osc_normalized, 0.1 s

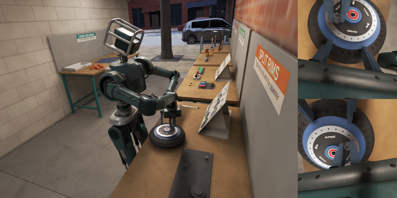R 368 -73 94, 0 0 -100, 89 45 0, 12. L 318 -18 72, 16 -71 -69, -98 -22 0, 70. Base. Camera 630 -1032 749, -36 83 -41, 93 37 -8

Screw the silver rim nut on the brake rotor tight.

[0.000, 0.000, 0.000, 0.000, 0.000, 0.000, 0.86, 0.000, 0.000, 0.000, 0.000, 0.000, 0.000, -0.27, 0.000, 0.000, 0.000]
